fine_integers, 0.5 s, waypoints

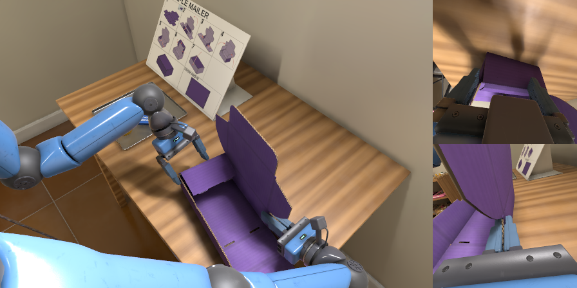R 534 -192 55, 0 98 -22, 100 0 -1, 6. L 468 42 72, 14 -44 -89, 99 7 12, 94. Base. Camera 203 -388 774, 41 49 -77, 76 -64 0
53396,-19227,5509,-13760,-13569,-10923,645,46826,4176,7173,18665,19497,-3197,9400,0,0,0

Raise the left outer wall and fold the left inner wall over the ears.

53174,-19050,5549,-13643,-13744,-10754,0,46746,3459,7973,20251,17614,-1310,9400,-5,-50,1
